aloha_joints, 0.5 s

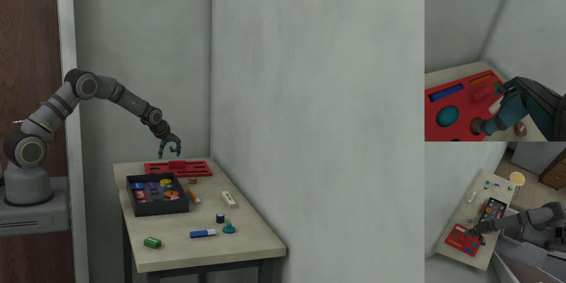R joints -25 41 6 83 2 19 16, 552 318 82, -10 24 -97, 96 27 -3, 41, tips 13 2 105, 13 76 105, 5 37 62. Torso joints 510. Base. Camera 223 -1632 703, 24 93 -28, 97 -24 1
[-0.435, 0.709, 0.106, 1.452, 0.029, 0.329, 0.286, 0.51, 0.013, 0.002, 0.105, 0.013, 0.076, 0.105, 0.005, 0.037, 0.062, 0.510, 0.000, 0.000, 0.000]

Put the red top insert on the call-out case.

[-0.849, 0.982, -0.374, 1.091, -0.020, 0.499, 0.886, 0.51, 0.013, 0.002, 0.105, 0.013, 0.076, 0.105, 0.005, 0.037, 0.062, 0.510, 0.000, 0.000, 0.000]
